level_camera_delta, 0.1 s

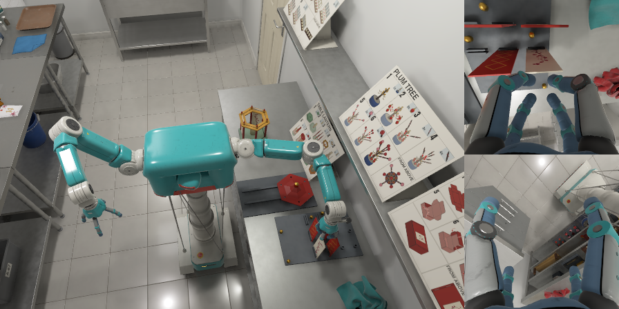R -542 1167 521, 0 100 0, 99 0 16, 126, tips 0 -73 123, 72 0 123, 0 72 123, -72 0 123. L 435 1353 520, 1 99 -13, 79 -9 -61, 26, tips 0 20 123, 20 0 123, 0 -20 123, -20 0 123. Base. Camera 2451, 0 81 59, 100 0 0

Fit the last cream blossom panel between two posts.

R501500498 L503525493500500500500t500500500i500500500m500500500r500500500
